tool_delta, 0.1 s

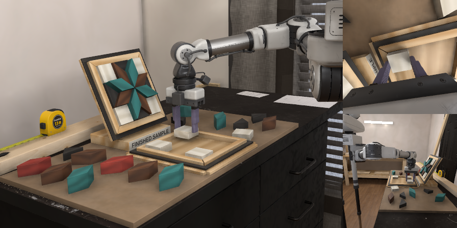R 31 399 1370, 1 100 0, 80 -1 -60, 53. Base. Camera 460, -1 25 97, 100 4 0

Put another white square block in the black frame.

R502499507500500500492
